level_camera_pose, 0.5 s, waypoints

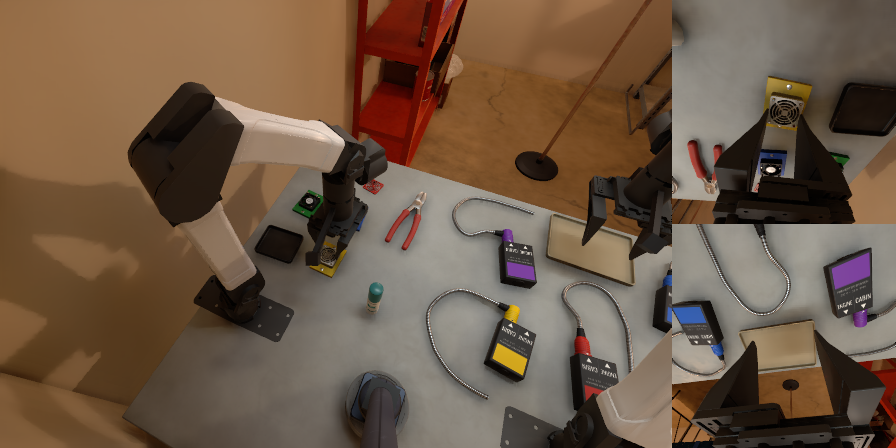R 497 517 317, 0 100 -5, -92 2 40, 75. L -15 604 360, 0 100 -1, -89 1 45, 39. Camera 635, 0 81 58, 100 0 0
R624629329500600495408502540075 L496651340500600499411501545039

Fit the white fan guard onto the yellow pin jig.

L496651340500600498411501545054
